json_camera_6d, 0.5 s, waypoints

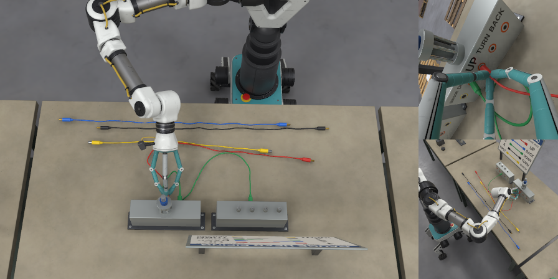R -137 171 1736, 0 96 26, -1 -26 96, 3, tips 0 -4 197, 7 7 199, -7 7 199. Base. Camera 1703, 2 -43 -90
{"arm": {"position": [-0.137, 0.171, 1.736], "rotation": [-1.000, 0.000, -0.015, -0.014, -0.264, 0.964], "gripper": 0.003, "thumb": [0.000, -0.004, 0.197], "index": [0.007, 0.007, 0.199], "middle": [-0.007, 0.007, 0.199]}, "base": [0.000, 0.000, 0.000]}

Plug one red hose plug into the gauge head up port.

{"arm": {"position": [-0.137, 0.183, 1.727], "rotation": [-1.000, -0.004, -0.020, -0.018, -0.255, 0.967], "gripper": 0.008, "thumb": [0.000, 0.006, 0.193], "index": [-0.011, -0.007, 0.190], "middle": [0.010, -0.006, 0.190]}, "base": [0.000, 0.001, 0.000]}
